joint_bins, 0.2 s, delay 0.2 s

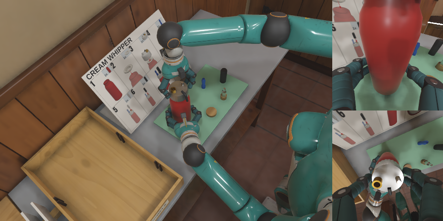R joints 98 15 -53 53 73 -103 163, 555 36 201, -1 0 -100, -32 -95 0, 66, tips 0 -43 146, 12 40 147, -12 41 147. L joints 21 -3 -1 103 -141 52 -132, 551 38 66, 72 -61 -33, -65 -76 0, 69, tips 0 43 145, 12 -43 147, -12 -44 146. Torso joints 467. Base. Camera 187 417 892, 42 -35 -84, -77 -63 -12

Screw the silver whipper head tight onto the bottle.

133 129 128 125 132 126 50 168 128 128 128 128 128 128 128 128 128 128 128 128 128 128 128 128 109 128 128 128 128 128 128 128 128 128 128 128 128 128
